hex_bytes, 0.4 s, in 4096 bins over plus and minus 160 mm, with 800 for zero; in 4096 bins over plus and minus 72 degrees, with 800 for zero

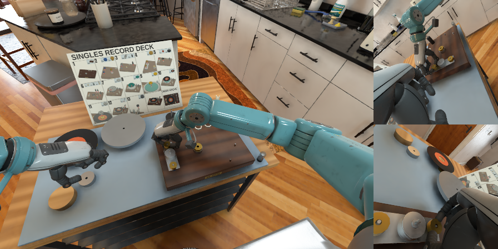R -70 499 339, 1 100 0, -96 1 29, 9, tips 17 29 107, 18 63 108, 7 44 67. L -242 387 179, 0 100 0, -74 0 -68, 19, tips 17 -23 106, 17 -70 108, 6 -44 74. Base. Head -18 49. Camera 561, 0 75 66, 100 0 0

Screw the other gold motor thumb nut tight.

8098087FA8038056C1DFD7F877C8387F188F839800800818800800800800800800CDB800800800800800800800800800800800800800800
